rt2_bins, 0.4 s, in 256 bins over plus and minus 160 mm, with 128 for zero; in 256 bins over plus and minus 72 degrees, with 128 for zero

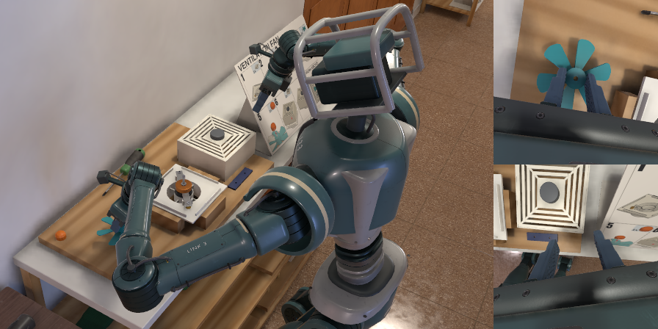R 412 -227 215, 33 13 -93, 36 -93 0, 52. L 477 272 84, 41 4 -91, 11 -99 0, 29. Base. Camera -382 1054 1220, 42 -65 -63, -81 -58 6

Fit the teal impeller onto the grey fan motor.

0 128 128 128 128 128 128 134 117 74 170 128 128 112 198 128 128 128
